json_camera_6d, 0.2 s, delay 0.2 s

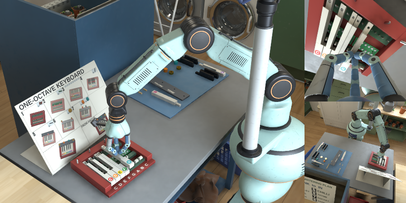R -132 189 1552, -2 83 55, 67 -40 63, 1, tips 0 -14 146, 5 2 146, -6 2 146. Base. Camera 1140, 1 -81 -59
{"arm": {"position": [-0.132, 0.189, 1.552], "rotation": [-0.741, -0.382, 0.553, 0.672, -0.396, 0.626], "gripper": 0.001, "thumb": [0.000, -0.014, 0.146], "index": [0.005, 0.002, 0.146], "middle": [-0.006, 0.002, 0.146]}, "base": [0.000, 0.000, 0.000]}

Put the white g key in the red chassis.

{"arm": {"position": [-0.133, 0.197, 1.557], "rotation": [-0.741, -0.389, 0.547, 0.670, -0.393, 0.629], "gripper": 0.001, "thumb": [0.000, -0.002, 0.140], "index": [-0.010, -0.006, 0.135], "middle": [0.009, -0.005, 0.136]}, "base": [0.000, 0.000, 0.000]}
